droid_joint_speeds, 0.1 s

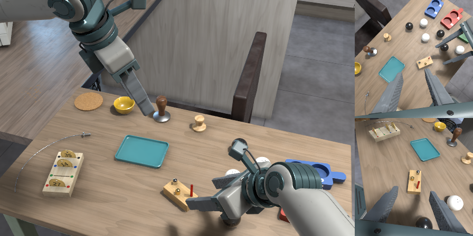R joints 109 81 -112 119 114 -48 -34, 536 -329 895, 31 60 -73, 88 -48 -2, 72. L joints 111 1 -77 87 95 -89 48, 565 -176 1096, 26 -25 -93, -66 -75 2, 50. Torso joints 575. Camera 30 -429 1572, 71 23 -67, 31 -95 0

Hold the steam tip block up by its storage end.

[0.02, -0.03, -0.12, -0.06, 0.13, 0.10, -0.23, 0.44, -0.03, -0.02, 0.01, 0.00, -0.02, 0.04, -0.08, 0.61, 0.008]
